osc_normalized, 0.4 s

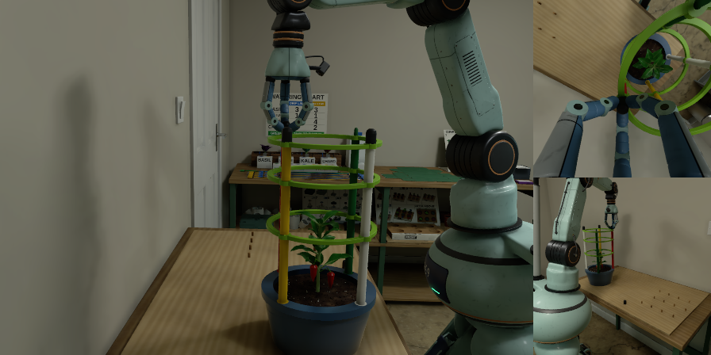R 443 171 1191, 1 -1 -100, -6 100 -1, 11, tips 0 -13 144, 13 7 144, -11 6 144. Base. Camera 458 1079 1257, 2 -98 -19, -100 -3 2

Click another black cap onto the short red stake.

[0.002, 0.000, -0.039, 0.000, 0.000, 0.000, 1.00, 0.000, 0.000, 0.000, 0.004, 0.007, 0.004, -0.003, -0.018, -0.003, 0.000, 0.000, 0.000]
